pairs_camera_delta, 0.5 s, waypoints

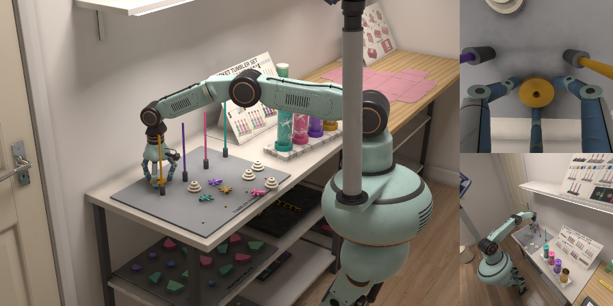R -252 95 2149, 1 90 44, -90 19 -38, 64, tips 0 -40 147, 35 20 147, -34 20 147. Base. Camera 1057, 0 -90 -44

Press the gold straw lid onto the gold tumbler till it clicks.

position x=+0 y=+0 z=+0 grip=-26 thumb thumb_x=+0 thumb_y=+14 thumb_z=-3 index index_x=-17 index_y=-9 index_z=-4 middle middle_x=+17 middle_y=-9 middle_z=-5 | base forward=+0 left=+0 turn_left=+0.0
